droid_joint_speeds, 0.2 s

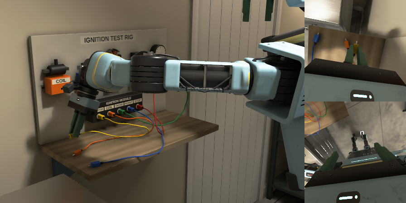R joints 150 6 -73 84 -48 111 -88, 298 20 1354, 0 0 -100, 0 -100 0, 110. L joints 118 63 -108 69 74 -87 102, 514 626 996, -4 40 -92, 100 9 0, 12. Torso joints 467. Camera -470 1021 1383, 78 -56 -26, -58 -81 0

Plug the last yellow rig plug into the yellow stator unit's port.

[0.00, 0.00, 0.00, 0.00, 0.00, 0.00, 0.00, 0.00, 0.28, 0.28, 0.13, 0.64, -0.14, -0.18, -0.44, 1.00, 0.000]
